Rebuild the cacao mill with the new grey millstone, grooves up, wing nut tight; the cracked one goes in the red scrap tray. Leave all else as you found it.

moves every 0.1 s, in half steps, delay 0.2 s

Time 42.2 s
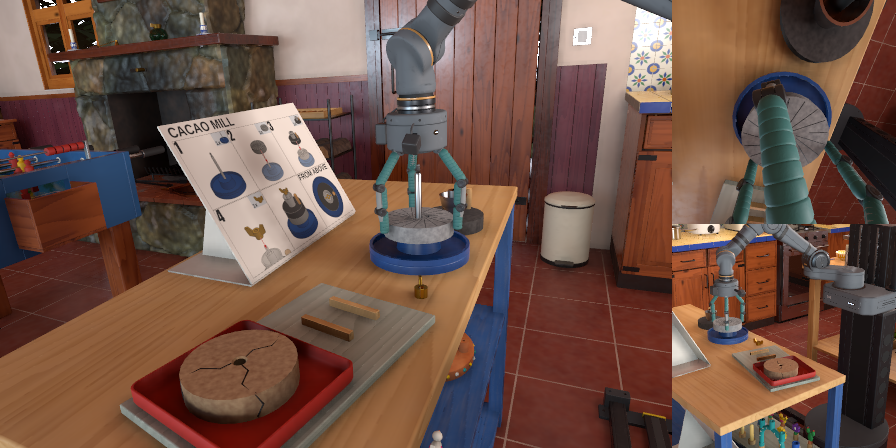C518 R527566452500600500588500548128e564460419

R500408500498492501460
R502404499498490499460
R501402502499490498467
R501404504499490498500
R510420514499490498500
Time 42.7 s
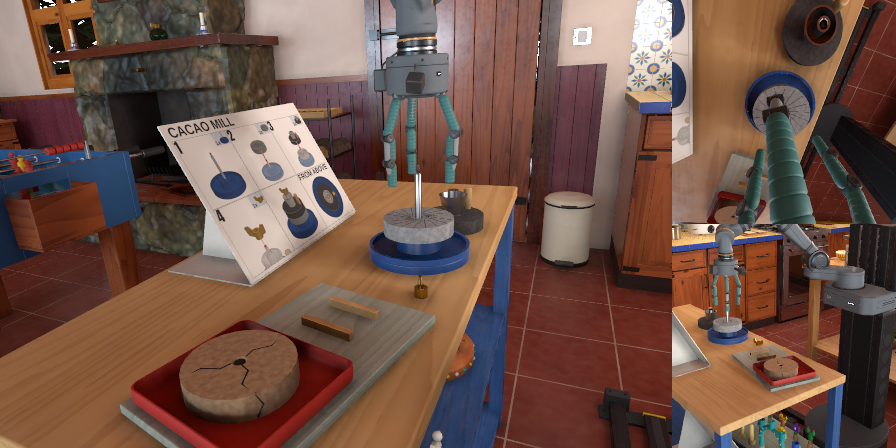C518 R528542452499600500584501554092e569450414

R520442530499492498500
R535470553499492498500
R546496570499490498500
R553514581498490501500
R553524583498490501500
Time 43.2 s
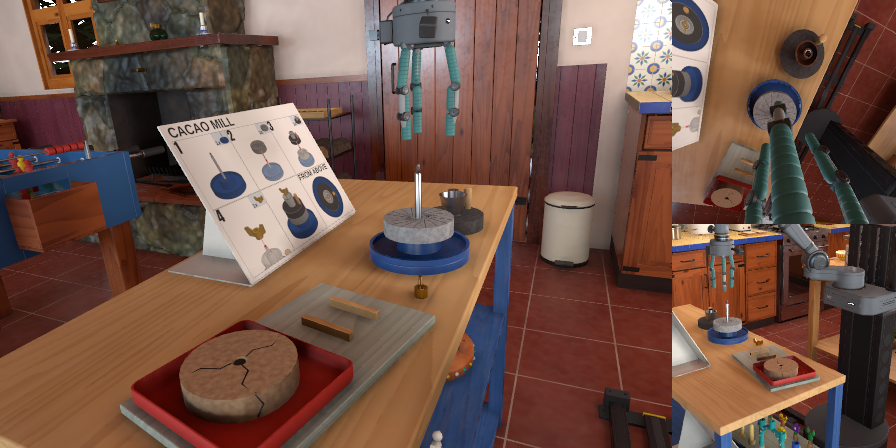C518 R532526458500600501580500560072e571448414

R552536579500490500500
R549548574502490499500
R542562563502490499500e521548546
R534576551502488499500
R522582535502488501500
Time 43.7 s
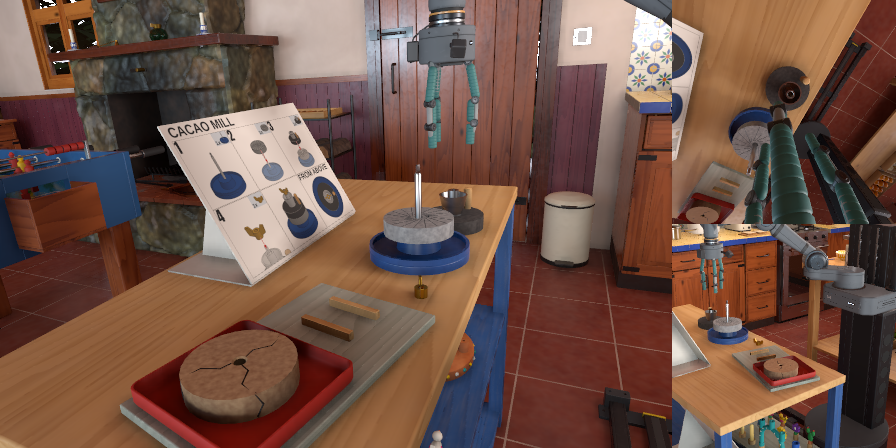C518 R547535482500600499573501569072e575459429

R510580522502492501500
R503564510502494499500
R501542504502494499500
R500520500
R500506500
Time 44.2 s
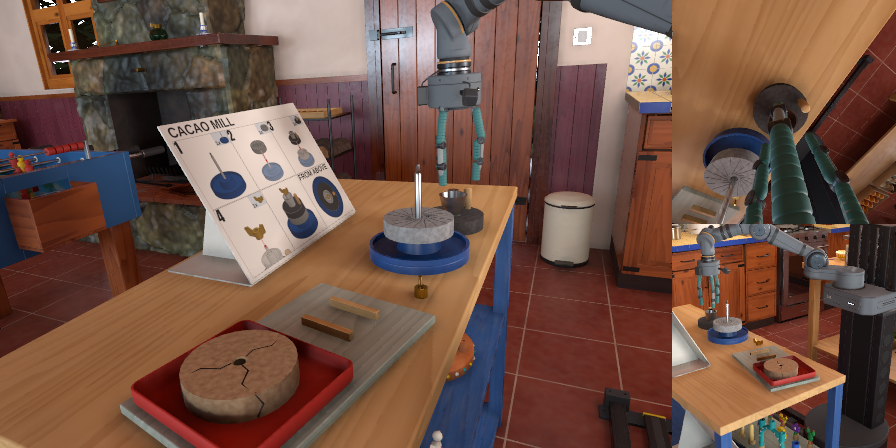C518 R552555489500600499567500575072e578469437

hold
hold
R498518501
R498538501
R498544501
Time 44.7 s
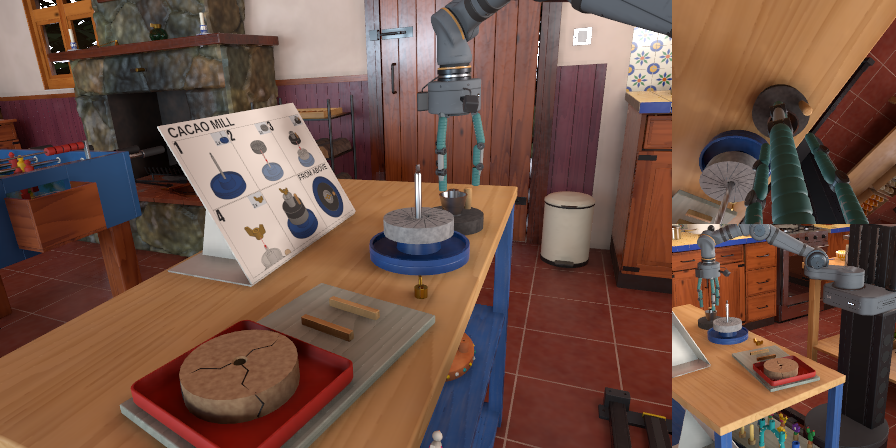C518 R552557489500600500566500575072e578470438

R498538501
R500522500501500502500
hold
hold
R500500500500500500472
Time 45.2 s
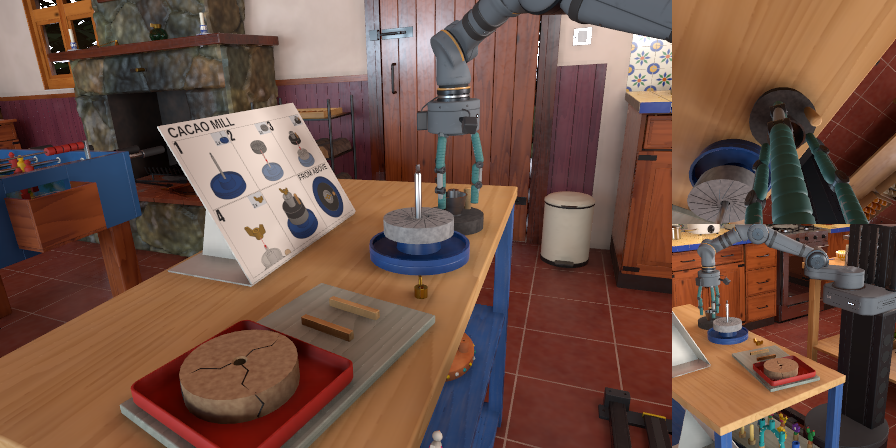C518 R552566489500600500566500575072e578474439

R500500500
hold
hold
hold
hold
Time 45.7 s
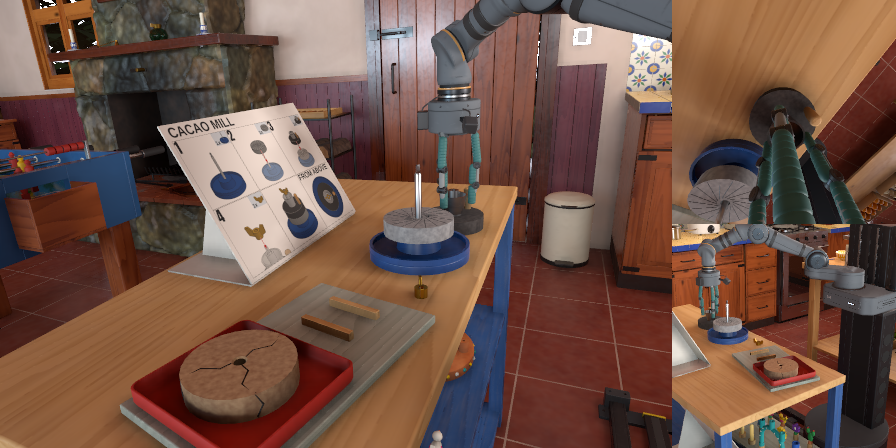C518 R552566489500600500566500575056e578474439

hold
hold
hold
hold
R498480501
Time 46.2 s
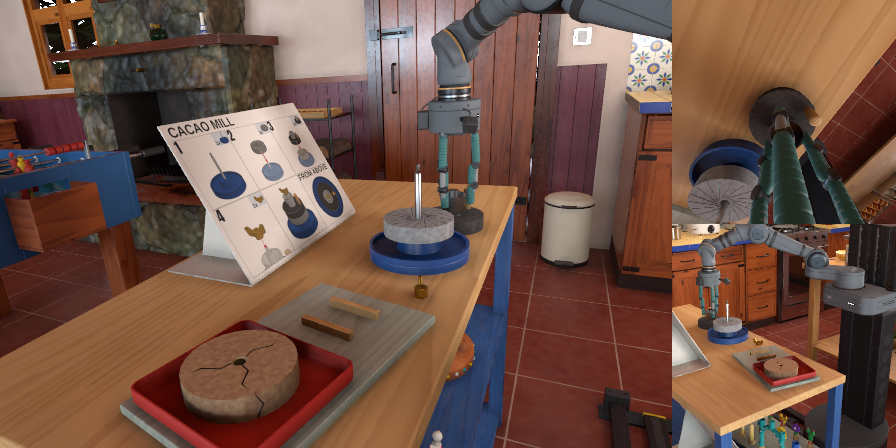C518 R552566489500600500566500575054e578474439

R498458501
R497426497
R493402489
R488392480
R482396472
R475402461
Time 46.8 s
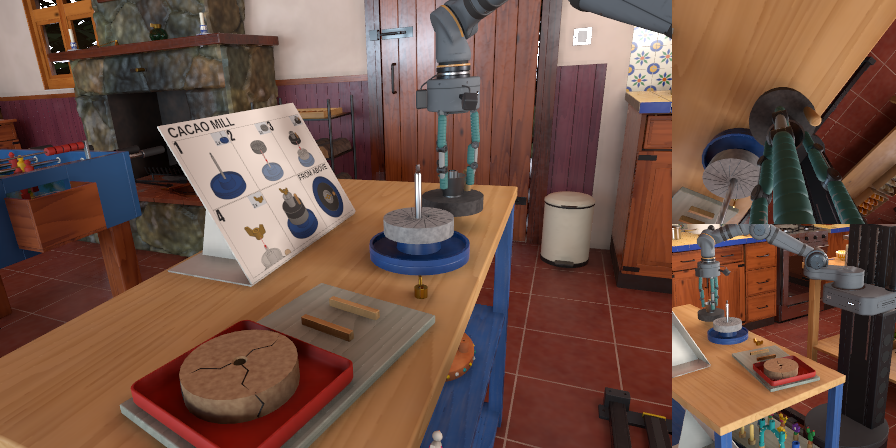C518 R551553488500600500566500575054e578468437

R469406454
R462414444
R458422435
R456432429e487468454
R453438426
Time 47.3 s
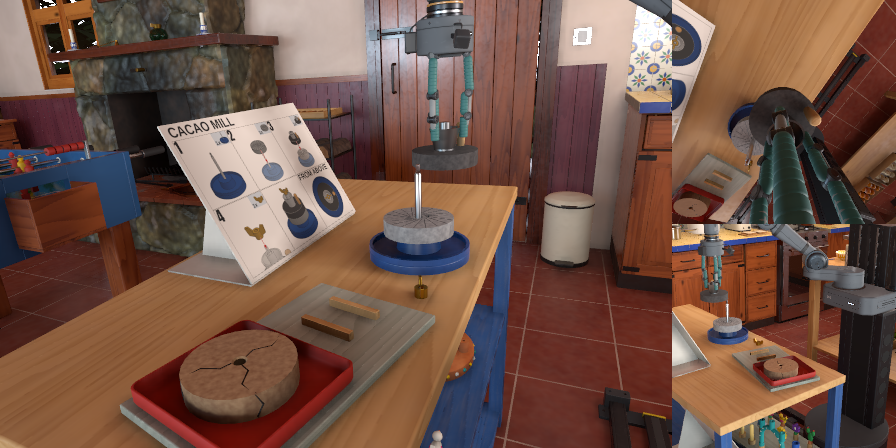C518 R544528477500600500566500575054e575456426

R455448427
R454462430
R464494443
R477522461
R490532478
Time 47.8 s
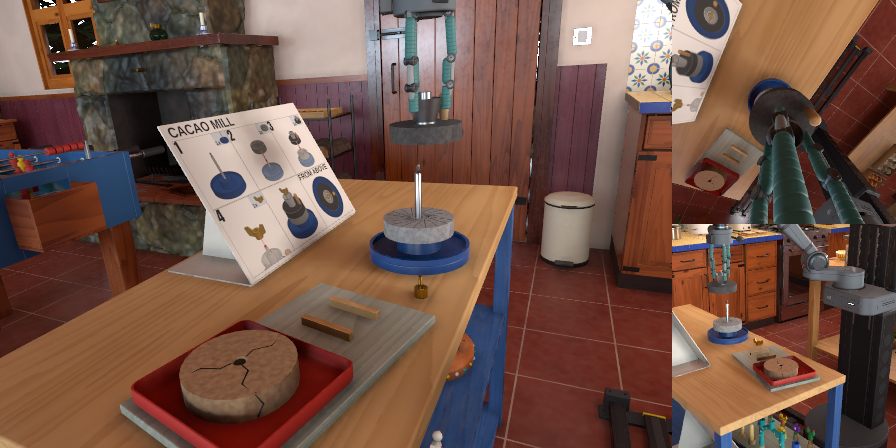C518 R531514458500600500566500575054e570448414

R497530490
R501516496
hold
hold
hold
